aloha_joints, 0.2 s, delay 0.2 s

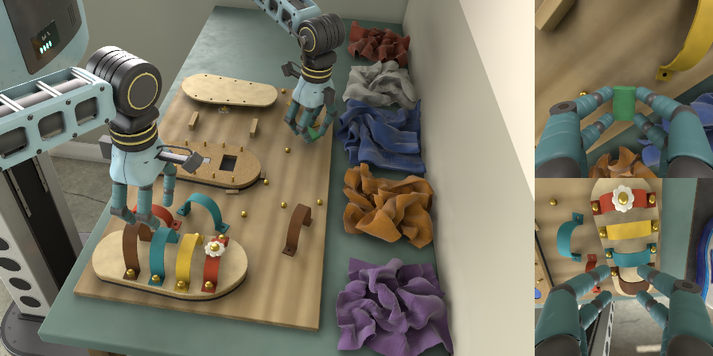R joints 116 73 -115 136 -86 84 -23, 346 -243 137, 0 0 -100, -11 -99 0, 30, tips 19 -23 131, 19 23 131, -19 24 131, -19 -24 131. L joints 84 21 -96 65 -92 80 94, 571 115 44, 0 0 -100, 65 76 0, 23, tips 19 20 130, 19 -19 131, -19 -20 130, -19 19 131. Torso joints 663. Base. Camera 569 -697 663, -7 72 -69, 99 14 4
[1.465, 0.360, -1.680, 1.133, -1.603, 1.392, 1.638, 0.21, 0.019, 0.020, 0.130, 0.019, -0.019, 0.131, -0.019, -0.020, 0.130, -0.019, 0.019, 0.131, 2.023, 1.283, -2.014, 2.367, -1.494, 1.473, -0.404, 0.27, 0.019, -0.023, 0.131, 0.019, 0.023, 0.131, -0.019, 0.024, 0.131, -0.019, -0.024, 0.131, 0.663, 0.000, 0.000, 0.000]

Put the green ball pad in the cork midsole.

[1.517, 0.395, -1.685, 1.520, -1.615, 1.433, 1.542, 0.07, 0.019, 0.015, 0.129, 0.019, -0.010, 0.128, -0.019, -0.011, 0.128, -0.019, 0.010, 0.128, 2.021, 1.282, -2.017, 2.367, -1.498, 1.470, -0.404, 0.27, 0.019, -0.023, 0.131, 0.019, 0.023, 0.131, -0.019, 0.024, 0.131, -0.019, -0.023, 0.131, 0.664, 0.000, 0.000, 0.000]
